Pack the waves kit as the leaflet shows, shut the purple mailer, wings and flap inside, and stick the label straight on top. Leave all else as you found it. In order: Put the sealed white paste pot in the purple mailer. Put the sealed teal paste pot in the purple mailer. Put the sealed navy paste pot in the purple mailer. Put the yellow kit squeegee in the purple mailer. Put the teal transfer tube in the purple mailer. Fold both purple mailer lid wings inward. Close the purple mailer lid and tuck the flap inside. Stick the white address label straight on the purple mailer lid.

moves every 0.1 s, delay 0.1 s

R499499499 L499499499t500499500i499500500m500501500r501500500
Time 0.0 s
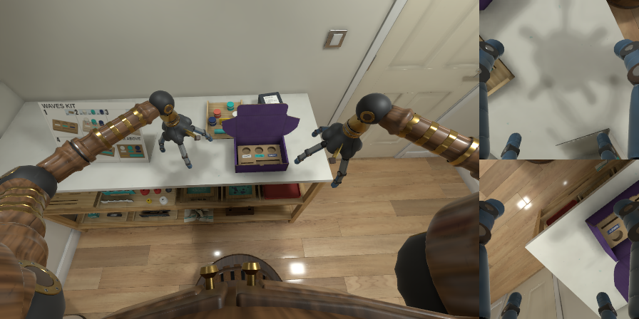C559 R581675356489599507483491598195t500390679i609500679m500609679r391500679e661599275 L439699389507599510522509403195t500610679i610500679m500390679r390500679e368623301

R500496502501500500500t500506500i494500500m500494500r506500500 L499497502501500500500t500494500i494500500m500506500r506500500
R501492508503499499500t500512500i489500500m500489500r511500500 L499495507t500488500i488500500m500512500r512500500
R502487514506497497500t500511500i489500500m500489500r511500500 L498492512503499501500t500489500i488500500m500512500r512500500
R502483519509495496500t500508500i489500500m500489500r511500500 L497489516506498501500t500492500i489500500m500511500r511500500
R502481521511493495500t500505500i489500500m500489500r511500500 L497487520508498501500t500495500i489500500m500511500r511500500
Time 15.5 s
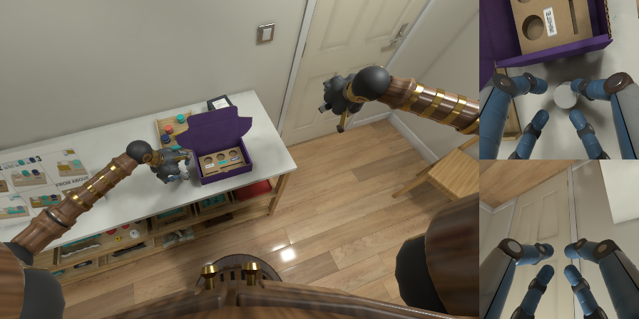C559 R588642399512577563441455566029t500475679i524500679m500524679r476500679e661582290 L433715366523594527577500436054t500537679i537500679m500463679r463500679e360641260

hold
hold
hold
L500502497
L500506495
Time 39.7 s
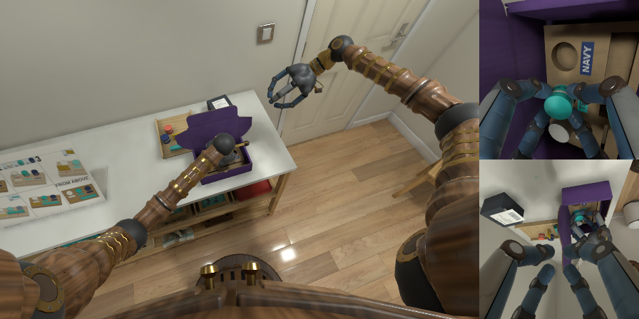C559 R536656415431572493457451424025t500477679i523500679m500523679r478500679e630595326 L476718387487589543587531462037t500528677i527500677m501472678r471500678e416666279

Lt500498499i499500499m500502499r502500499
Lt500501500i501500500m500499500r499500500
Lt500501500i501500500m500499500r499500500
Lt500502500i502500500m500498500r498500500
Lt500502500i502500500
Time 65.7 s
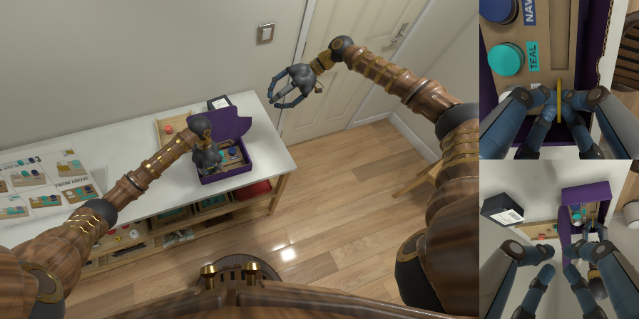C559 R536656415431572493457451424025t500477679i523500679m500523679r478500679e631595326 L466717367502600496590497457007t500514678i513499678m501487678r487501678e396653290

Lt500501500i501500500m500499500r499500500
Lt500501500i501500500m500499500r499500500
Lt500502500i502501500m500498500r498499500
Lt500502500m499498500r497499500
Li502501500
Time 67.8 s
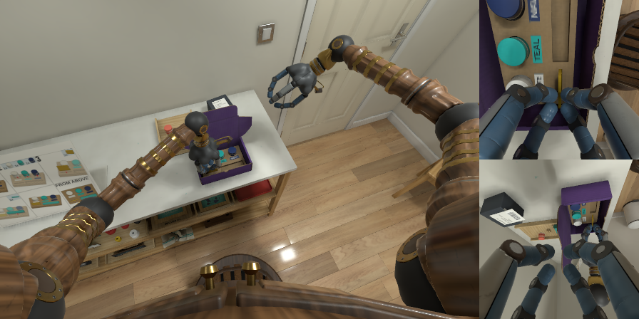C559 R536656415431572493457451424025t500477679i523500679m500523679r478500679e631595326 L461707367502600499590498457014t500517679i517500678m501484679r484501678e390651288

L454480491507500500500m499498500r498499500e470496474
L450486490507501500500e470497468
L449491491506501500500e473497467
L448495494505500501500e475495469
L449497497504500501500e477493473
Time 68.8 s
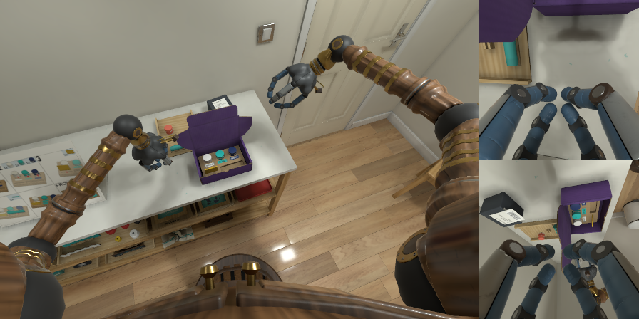C559 R536656415431572493457451424025t500477679i523500679m500523679r478500679e631595327 L410700371502599516590505456017t500518679i518500679m500482679r482500678e366644267

L482506545499500501500t500503500i503500500m500497500r497500501e501483541
L490506548498500501500t500509500i509500500m500492500r492500501e507482549
L498507548498500501500t500514500i514500500m500487500r486500500e513481552
L509508542498500501500t500516500i517500500m500483500r483500500e518483550
L519507534497500501500e522486546
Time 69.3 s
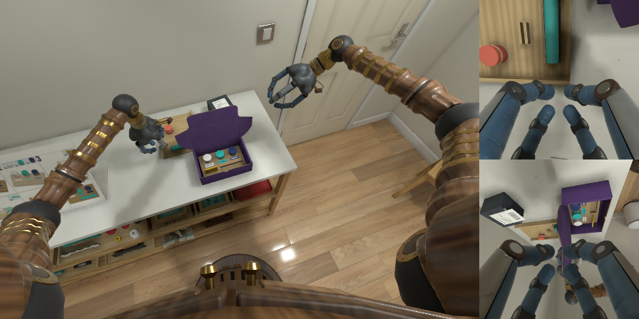C559 R536656415431572493457451424025t500477679i523500679m500523679r478500679e631595326 L403704394502599512590504456032t500527679i525500679m500475678r475500679e369637286

L532508525497499501500e526490542
L541510516496499501500e530493537
L543510509496500501500e530496531
L539509504496500501500e528497525
L529507501497500500500e522498518
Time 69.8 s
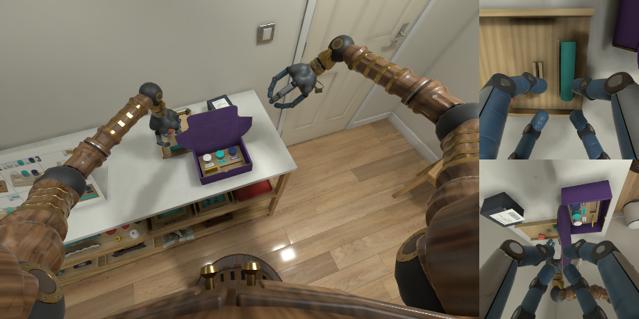C559 R536656415431572493457451424025t500477679i523500679m500523679r478500679e631595326 L420709406500600503590501456056t500537679i537500679m500462679r462500679e382631306

L520505500
L510503499
hold
hold
L499499499500500500500
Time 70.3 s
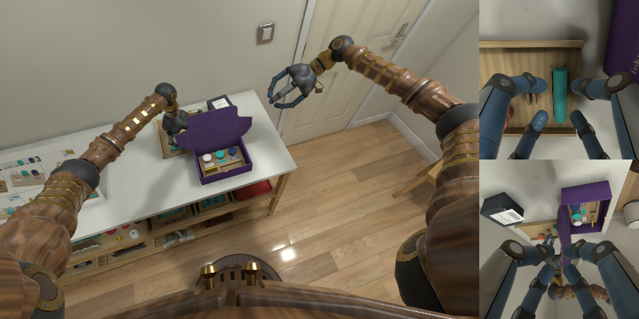C559 R536656415431572493457451424025t500477679i523500679m500523679r478500679e631595326 L429712407500600500590500456056t500537679i538500679m500462679r462500679e388631311

hold
L500500499
L500505498
L500510498
L499516498
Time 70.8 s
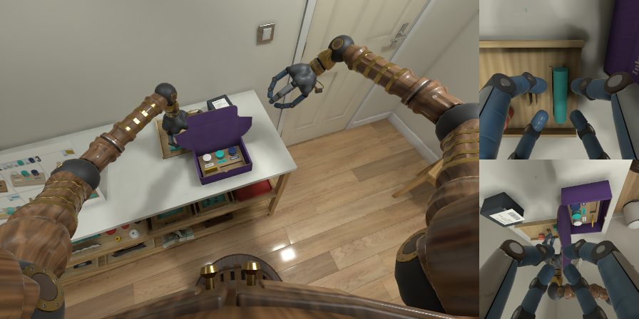C559 R536656415431572493457451424025t500477679i523500679m500523679r478500679e631595326 L429713407500600500590500456056t500537679i538500679m500462679r462500679e388632311

L499520498
L500519498
L499514498
L499506498
hold
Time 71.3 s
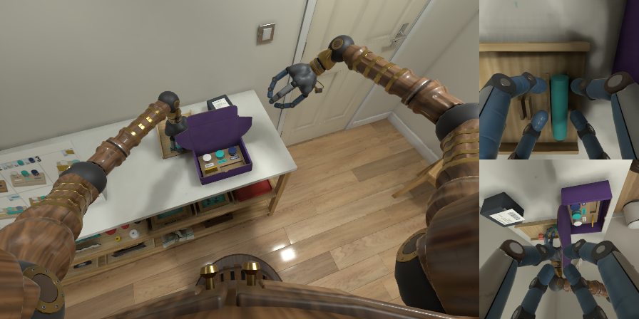C559 R536656415431572493457451424025t500477679i523500679m500523679r478500679e631595326 L429723407500600500590500456056t500537679i538500679m500462679r462500679e392635310

hold
Lt500497500i497500500m500502500r503500500
Lt500492500i492500500m500508500r509500500
Lt500488500i488500500m500511500r512500500
Lt500490500i489500500m500512500r511500500
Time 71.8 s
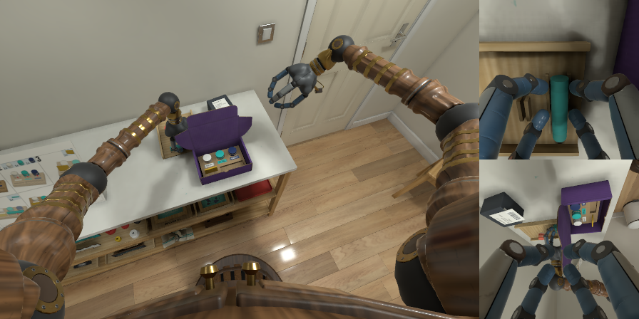C559 R536656415431572493457451424025t500477679i523500679m500523679r478500679e631595326 L429723407500600500590500456046t500532679i533500679m500466679r467500679e391635310

Lt500498499i496500498m500504498r504500498
L499500499t500497497i492501495m500506496r507500496
Lt500494495i489502493m499509494r510499494
Li491502495m498508496r509498495
Lm498506497r507497496
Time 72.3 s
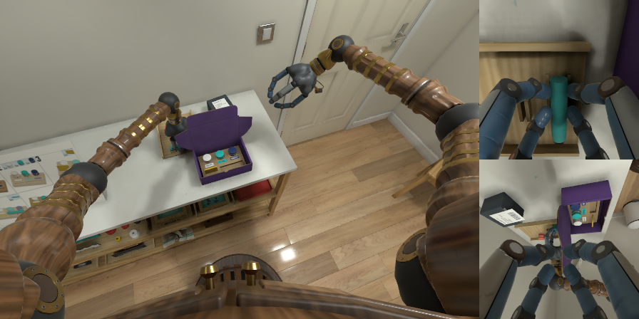C559 R536656415431572493457451424025t500477679i523500679m500523679r478500679e631595326 L429723407500600500590500456034t500527677i526498677m501473677r475502677e392635310

Li494504498r505497498
hold
Lm497505498r505496498
Li494505497
L499493499e500494505
L499482499e496491505
L496468499503498498500i494506497r505495498e488494498
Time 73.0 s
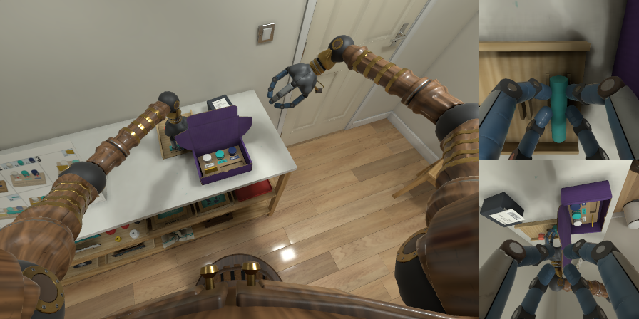C559 R536656415431572493457451424025t500477679i523500679m500523679r478500679e631595326 L429721407500600500590500456033t500526677i526498677m501473677r475501677e391634310

L494457498507495495500e479500486
L491450497510494494500e475502479
L490447496512494493500i494507497m496506497e476503477
L490446495512494493500e479503476
L490446492511494493500e482503478
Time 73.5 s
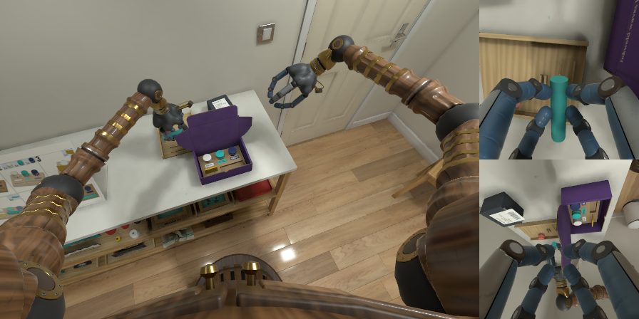C559 R536656415431572493457451424025t500477679i523500679m500523679r478500679e631595326 L425693407509598520594498466033t500526677i526499677m501474677r475501677e376635297

L491449486509495494500e485505476
L494455477508496494500e487509473
L499461467508497494500i494507497m495505498r505494498e490513469
L505467458507498495500e495517465
L513473454505499495500e502518468
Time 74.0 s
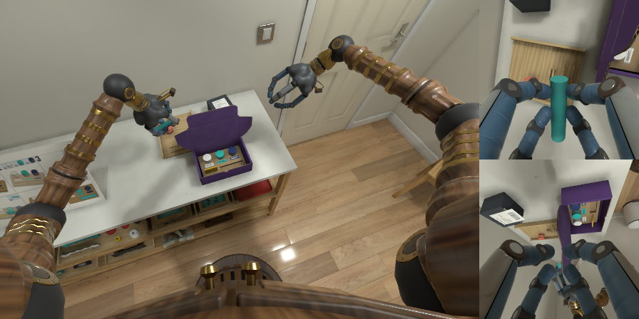C559 R536656415431572492457451424025t500477679i523500679m500523679r478500679e631595326 L423670395516592536596494472033t500526677i526499677m501474677r475501677e370640283

L521478454503499496500e506517474
L530485460501500496500e510515483
L538495467500501497500e514514492
L543505477498502497500e517512502
L547514486496503497500m494505497r505494497e519510510
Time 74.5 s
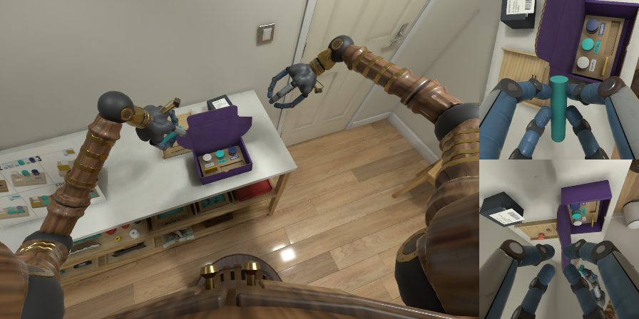C559 R536656415431572493457451424025t500477679i523500679m500523679r478500679e631595327 L439662375522588541595489472033t500526677i526499677m501474677r475501677e374650269

L549521493495504498500e520507517
L548526498494505499500e519504522
L546529502493506499500e519502525
L543531504491506498500e519499528
L541533506490506499500e520496531
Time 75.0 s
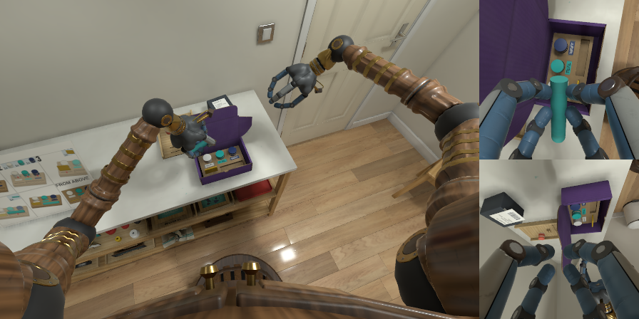C559 R536656415431572493457451424025t500477679i523500679m500523679r478500679e631595326 L465676373528592528592483465033t500526677i526499677m501474676r475501677e384654277

L539534508489507499500e521493534
L538536508488508499500t501496498m493505498r505493498e522491536
L536538509488508500500e525489538
L532537509488507500500e527488536
L527535508488506499500e527488533
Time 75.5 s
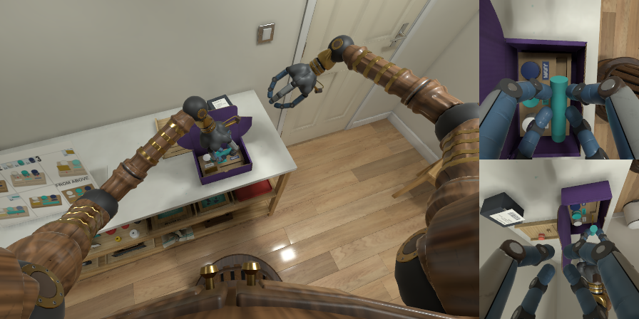C559 R536656415431572493457451424025t500477679i523500679m500523679r478500679e631595326 L487697377530596501587474458033t500526677i526499677m501473677r475501677e396649296

L519531506491505499500
L509524503495504500500
L502515501497502499500
hold
hold
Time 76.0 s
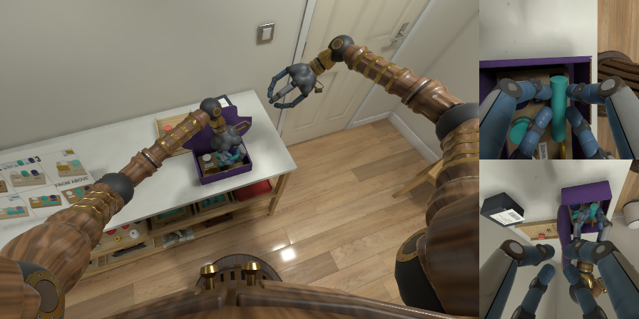C559 R536656415431572493457451424025t500477679i523500679m500523679r478500679e631595326 L494710379530594485584467456033t500526677i526499677m501473677r475501677e407646307

hold
hold
L499503497501499501500
L498507495
L498508494501499500500
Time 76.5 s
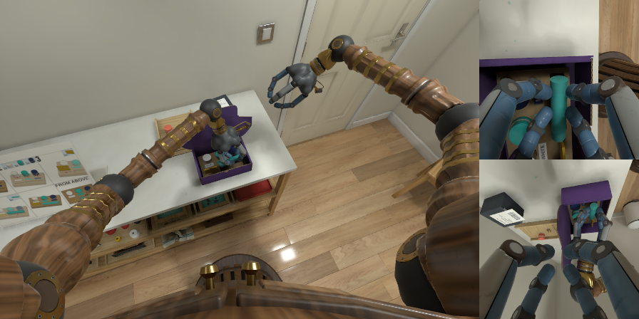C559 R536656415431572493457451424025t500477679i523500679m500523679r478500679e631595326 L494712378529595487584468457033t500526677i526499677m501473677r475501677e407646307

L498508496501500499500
L498506497
L497503498
L497501498
L497500498
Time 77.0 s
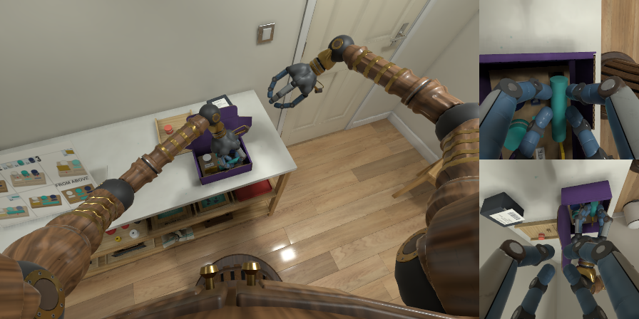C559 R536656415431572493457451424025t500477679i523500679m500523679r478500679e631595326 L493715377530595488584468456033t500526677i526499677m500473677r475501677e407648304

hold
Lt501497499i495504498m496504498r504496498
Lt500499499i498502499m498501499r501498499
Lt500501500i501500500m500499500r499500500
Lt500501500i501500500m500498500
Lt500502500i502501500m500498500r498499500
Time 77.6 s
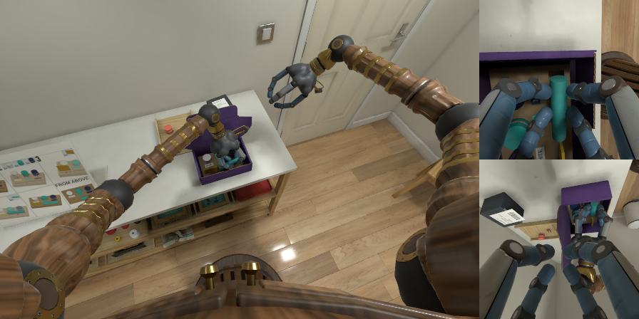C559 R536656415431572493457451424025t500477679i523500679m500523679r478500679e631595326 L492715377530595488584468456035t500527677i527498677m501473677r474502677e406649303

Lt500502500i502501500m499497500r497499500
Lt500506501i507501501m499494501r492499501
Lt500506501i507501501m500494502
Lt500505501m500495502r494500501
Lt500503501i503500501
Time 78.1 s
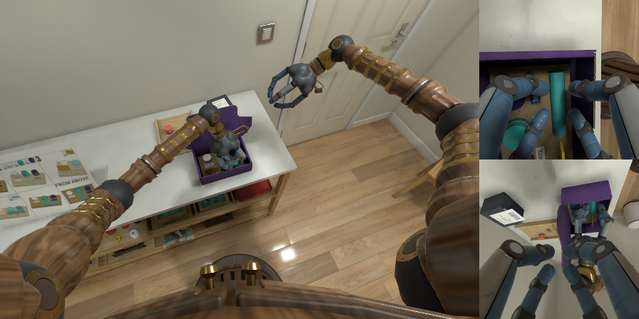C559 R536656415431572493457451424025t500477679i523500679m500523679r478500679e631595326 L492715377530595488584468456048t500534678i534500678m500466678r467500678e406649303

Li502500501r498500501
hold
Lm500499500
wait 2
R494503498 L498489498501501499500e496495504
R489509498 L495478497504504499500
R484515498 L487472495508508498500
R481518498 L479471491511511497500t500498500i497500500m500502500r503500500
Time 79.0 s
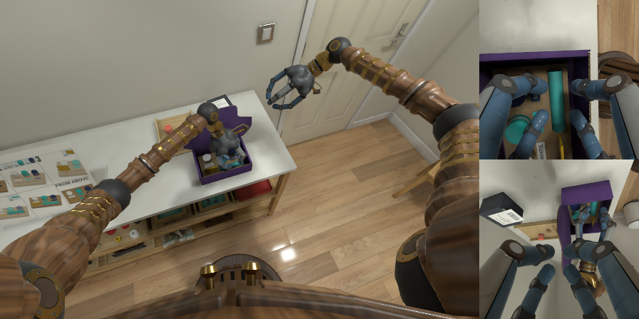C559 R534658415431572492457451424025t500477679i523500679m500523679r478500679e629597326 L492711377530595489583468453052t500536679i536500679m500464679r464500679e404648303

R477521497e484512508 L474473489512513498500t500492500i492500500m500508500r509500500e473501481
R477522496500500500500e483512508 L473475489513513498500t500488500i488500500m500511500r513500500e472499481
R480520498e484511507 L472477490512513498500t500492500i492500500m500508500r504500500
R483517498e485510507 L471478491512514499500t500497499i494500498m500506498r506500498
R487512498e488507506 L471479491512514499500t500498500i497500499m500502500r503500499
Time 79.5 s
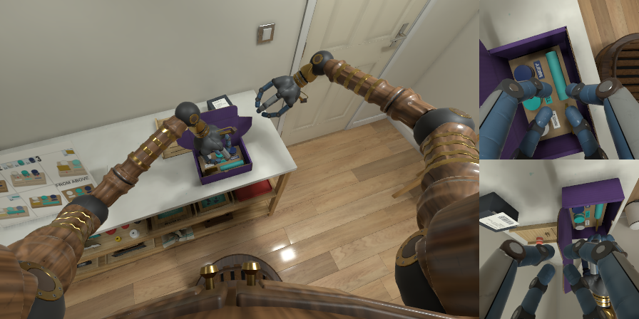C559 R523670414431572492458450424025t500477679i523500679m500523679r478500679e623603330 L479696373534594505568479429033t500525679i526500679m500473679r474500679e389649291

R491508498501500500500e491505504 L471480492512514499500t500499500m500501500r502500499
R496503498 L470480493511514499500t500496499i495500498m500505498r505500498
L469481494511514499500t500499500i499500500m500501500r501500500
R500499499 L469482496512514499500t500499500i499500500m500501500r501500500
L469483498512514499500t500497498i496500498m500505498r504500498
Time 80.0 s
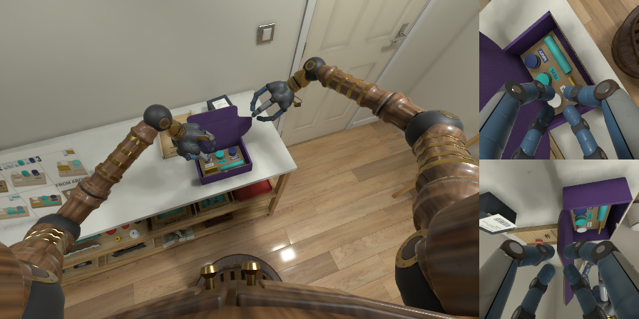C559 R519674414431572492458451424025t500477679i523500679m500523679r478500679e621605330 L461684370539590519543500410026t500523678i522500678m500477678r478500678e373647273

L468485500512513499500t500501500i501500500m500499500r499500500
L468486501512513498500t500498499i497500499m500503499r503500499e479490480
L468487502512514498500t500496499i494500498m500506498r506500498
L468487504512514498500t500494497i491500496m500509496r509500496
L468488506512513498500t500495498
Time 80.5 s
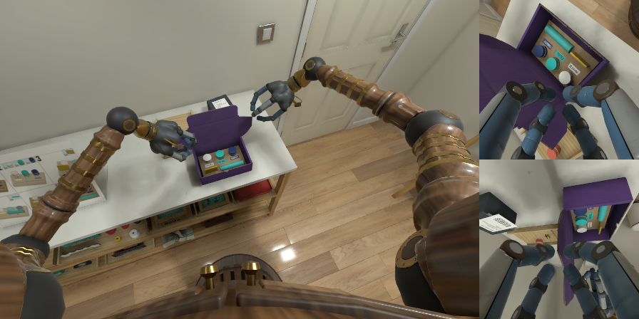C559 R519674414431572492458451424025t500477679i523500679m500523679r478500679e621605330 L446677371547584528521520404020t500520677i519500676m500480676r481500676e364643263

L469491509513513499500t500505503i507500504m500494504r493500504
L471495514513513499500m500491505
L474499518513512498500
L481503518512510498500
L489505516509507499500e501499506
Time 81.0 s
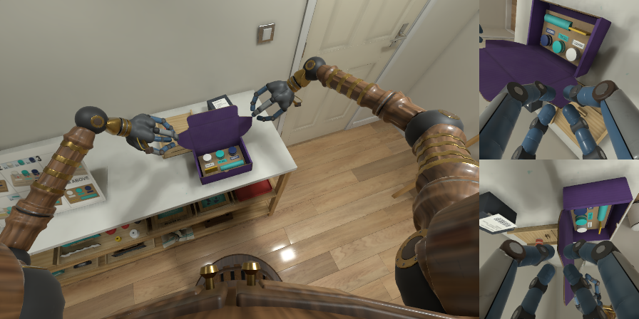C559 R519674414431572492458451424025t500477679i523500679m500523679r478500679e621605331 L429673379558574535497544410025t500522679i521500679m500478679r478500679e359641256

L496503508505503500500i501500500
hold
L501499498
hold
hold
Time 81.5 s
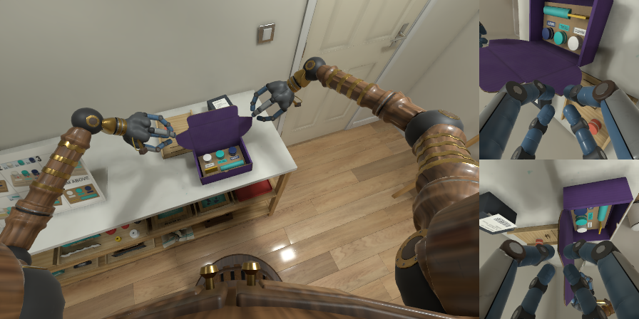C559 R519674414431572492458451424025t500477679i523500679m500523679r478500679e621605330 L427674382560571536493550414026t500523679i522500679m500477679r477500679e359640256

hold
L502499499
R501500499 L502499499
L502499499
R501499499
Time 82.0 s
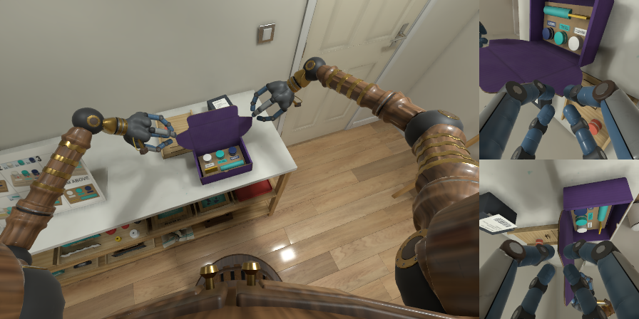C559 R519674414431572492458451424025t500477679i523500679m500523679r478500679e621605330 L428674382560571536493550414026t500523679i523500679m500477679r477500679e359641257

hold
hold
R498501498 L502502500500501500500
R495504498 L504505502
R491509497 L507509505
R489511497499500501500 L509512506
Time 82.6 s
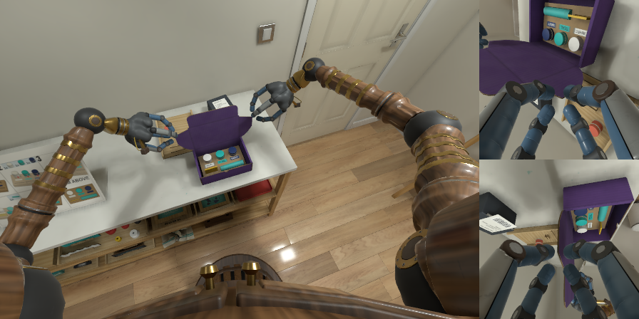C559 R518675414431572492458451424025t500477679i523500679m500523679r478500679e620606331 L428675383560571536492550414026t500523679i523500679m500477679r477500679e360641258

R488512497 L510512506
R488511498 L510511505500500500500
R490510497e490503505 L510510504
R492507497 L509508502500500500500
R496503498 L504504501
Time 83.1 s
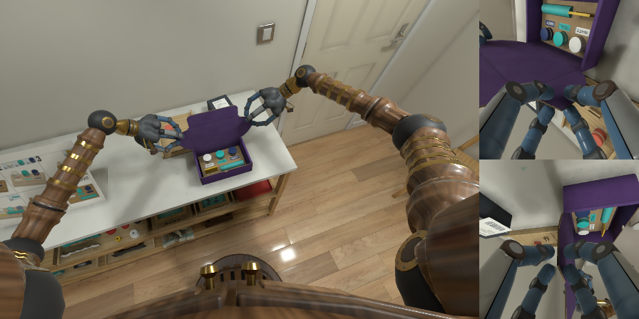C559 R512682413430571491458450424025t500477679i523500679m500523679r478500679e615610332 L434683387560571535492549413026t500523679i523500679m500477679r477500679e364644262

hold
hold
Rt500503500i497500500m500497500r502500500 Lt500497500i497500500m500503500r503500500
Rt500506500i495500500m500495500r505500500 Lt500495500i495500500m500505500r505500500
Ri494500500m500495500 L501499499t500495500i495500500r505500500
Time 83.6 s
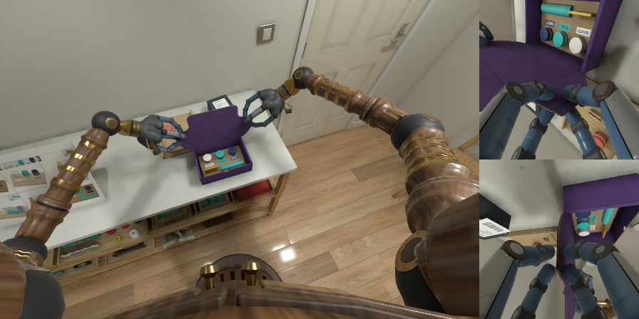C559 R511683413430571492458450424021t500480679i521500679m500521679r479500679e615610332 L435683387560571535492549413021t500520679i521500679m500479679r479500679e364644262

Rt500506500i494500500m500497500r505500500 Lt500494500i495500500m500505500r506500500
Rt500506500i494500500m500500499r505500500 Lt500495500i495500500m500505500r506500500
Rt500506500i494500500r505500500 Lt500494500i499500500m500505500r506500500
Rt500500499i494500499r506500499 Lt500494500m500506500r500500499
Ri499500499r506500500 Lt500499499m500506499
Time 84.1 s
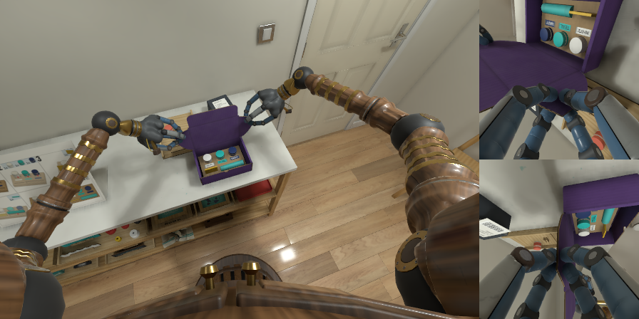C559 R511683413430571492458450424013t500486680i514500680m501519678r487500679e615610332 L435683387560572535492549413007t500513680i517500680m500486679r485499680e364644262

Rr505500500 Lt500500499m500504500
Rt500502499i496500498r501500499 Lt500494497i493500497m500506496r510501496
Rt500506498i490500496m499495498r505500496 Lt500489495i487500493m500510493r515501493
Rt500509495i484500492m499489494r511500492 Lt500487493i484499491m500514490r518501491
Rt500511494i482499490m500486493r515500491 Li487499493m500515491
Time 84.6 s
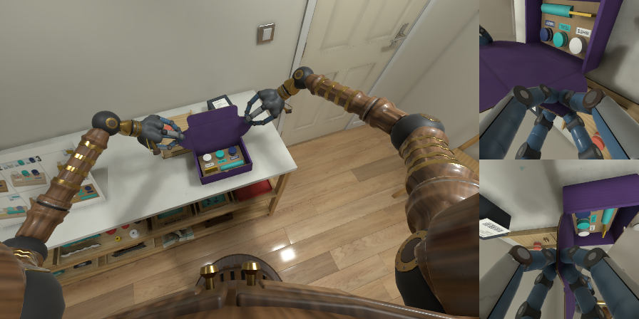C559 R511683413430571492458450424012t500486679i513501680m500518678r489500679e615610332 L435683387560572535492549413003t500511679i513501678m500488679r487498679e364644262

R500500497501502500500m499489494 L501500497500498500500i489499494m500515491r515503492
R501501496501505500500m498492496 L501501495500495500500
R502501492500510500500 L503501492500491500500t500490494e505508488
R502501489500514500500i484497491 L505501490500487500500e509512483
R501501488500516500500 L507501490500484500500e514517480
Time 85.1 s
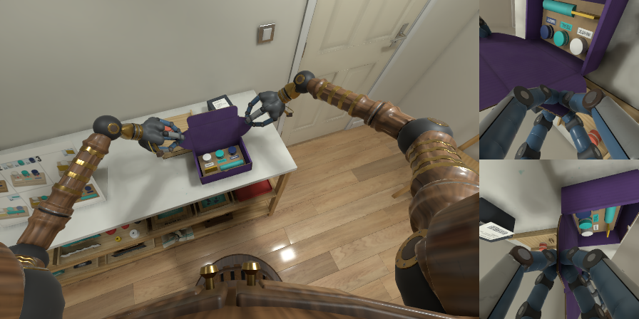C559 R511684411430571499450450429007t500488678i511502679m502515676r490500678e619611329 L435684386556572541501549413002t500510679i513501677m500488679r488498678e365646258

R500500489500517500500 L508501491500483500500i489498494r514505493
R499500489500517500500i484497490m496493496r513499492 L509500491500483500500
R497500488500517500500e515489493 L510500492500483500500
R496500487500517500500e512486497 L511500492500483500500
R495500487499517500500e509490497 L512500493500483500500i490497495m499515491r514506492
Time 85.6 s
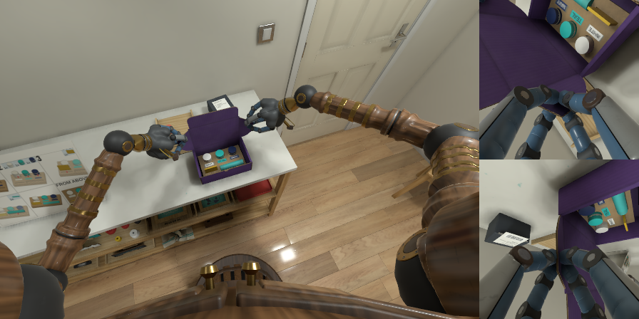C559 R511684406435572524428451450007t500487678i511501679m501514676r490500678e632605321 L438684382538571559531550419002t500510679i513501677m500488679r487498679e379658244

R494500487499517501500i484497491m495494497r512499493e505501494 L513500494500483500500
R492500487500517501500 L514500494500483500500
R492501487501517501500 L515500494500483500500e524512497
R492501487501517501500 L515501494501483500500e513507500
R491502486501517501500i484495490m497495497 L515503493502484500500i488500493m501516491e510505500
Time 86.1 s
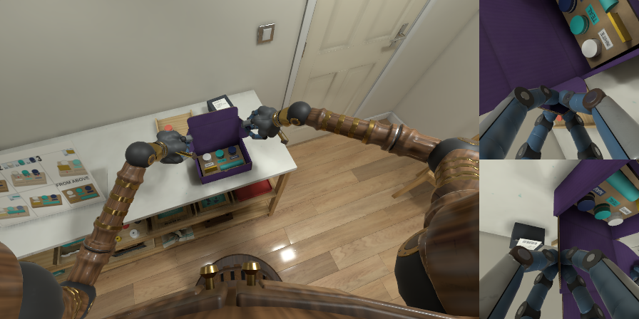C559 R509684401444571543417450476007t500488678i511501679m500514676r489499678e633618312 L443684379518571568556550434003t500511679i512500677m498488678r487499679e392666240

R491503485502517502500 L515504491502484500500e511505500
R491504485503517502500 L516505491503483500500e511505502
R491505485503517502500 L516505492503483500500e512505505
R491505486503518501500t499510494i484494490m498496498r513502493 L517506493503484500500t499489494m503516490e515506509
R490505487503518501500t500509495 L516506494503484500500e517506511
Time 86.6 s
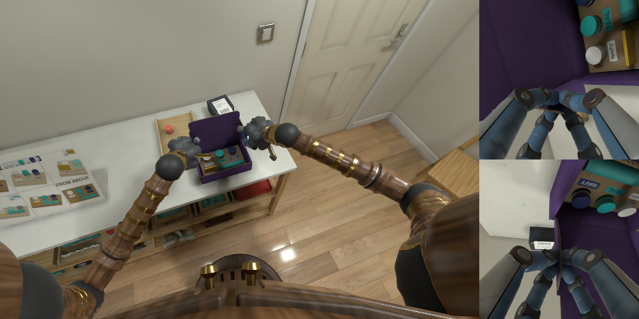C559 R506686395459567562415447501006t500487678i511501679m499514676r489498678e622644294 L449686376495566575574553458003t500511679i511501677m498488678r487500679e397668241

R490505488502515501500 L514506494502485500500e517506513
R491504490502512501500m498497499 L513506495501488500500t499488494m505515491e515505514
R494502494501508500500i483493489r513503492 L510504497501494501500e510503510
Ri483492489r513504492
Rm499498499 Lt499489493m507516490
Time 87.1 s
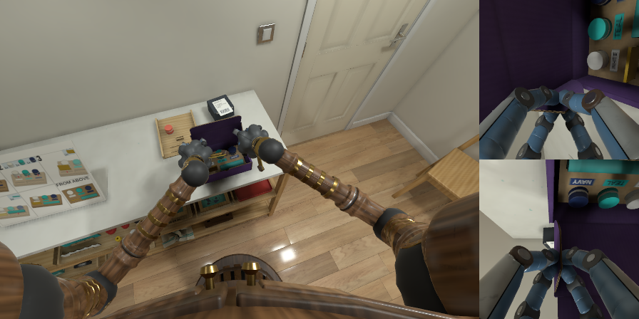C559 R504687392471564571418445515006t500487678i511501679m499513676r489497678e611656285 L453687375480563575580555475003t500511680i511500677m497488678r487499679e402670245

hold
R498501498500499500500
R498502497 L504503497
R499503495501499500500r514505492 L504504496500501500500t499489493m508516491
R499507491502499501500 L505508493501501500500e491497501
R501511488504499501500 L506512490503501501500t499489493m509516491r514503492e482493502
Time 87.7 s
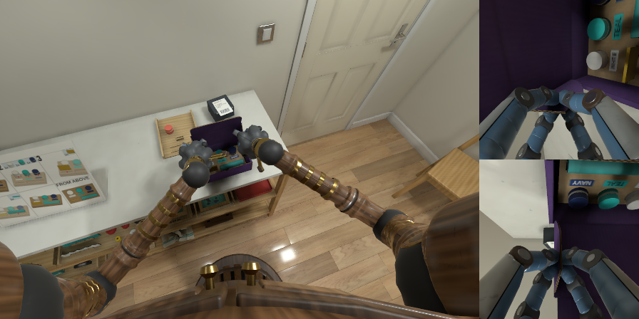C559 R504688391470563572418445515006t500487678i511501679m498513676r489497678e611657284 L453688374480563575580555475004t500511679i511500677m497488678r487500679e401670245

R502516485506499502500 L507517487505501502500t499489494m510516491e475489504
R503521483507498503500 L508522484507502502500t499489494e474488502
R505524484507496503500r514506492 L506525484508505502500t499489494e468485503
R506524487507493503500 L502525485507508502500t499489493r513503492e463480507
R506523491506491503500i485491491m502493496r513506493 L500523488506509502500t499488493e466480506
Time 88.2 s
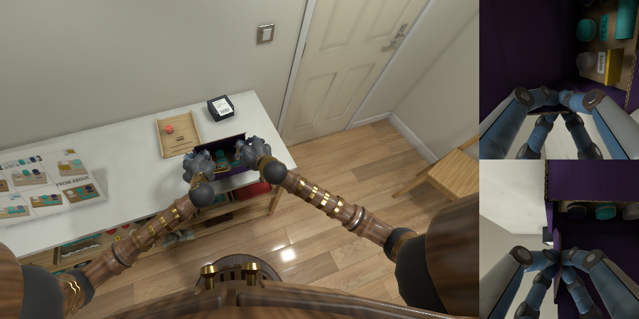C559 R506696385466553578421439506006t500487678i511502679m498513676r489497678e616658271 L455696368480552583578560481004t500511679i511500677m497488678r487499679e387664246

R506519494505491502500t500507496i489493493m501494497r510504495 L498520491505509501500t499488494m510516491
R504512496502493501500t500502499i496498498m500498499r503502498 L499513494502507500500t499488493
R501505497t500499500i501500500m499501500r499500500 Lt499488493r513504493
Rt500499500m499502500r499500500 Lt499488492i489499493
Rt500499500i502500500m499502500r498500500 Lt499488492r512503493
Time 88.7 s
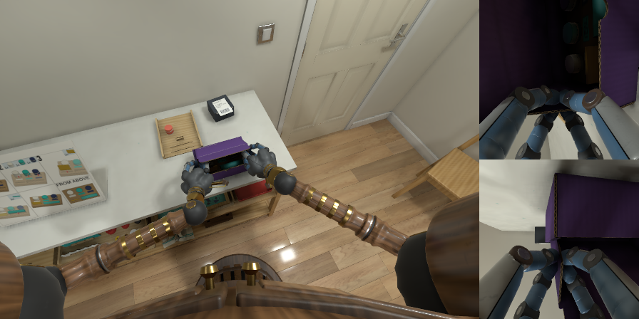C559 R509703382455545577423436493009t500485679i512502679m499514676r487497678e622655266 L455703364488544589575563478004t500512680i511501677m498488678r488500679e376657247

R499500499500500500500t500498499i502500499m499503500r498500499 Lt499487492
Rt500496499i504500499m500504500r496500499 Lt499487493m509515491
R500500499i504500500m500502500r496501500 Lt499487493
Rm500500501 Lt499487493
Rt500499500i501500501m500497500r498502501 Lt499487492
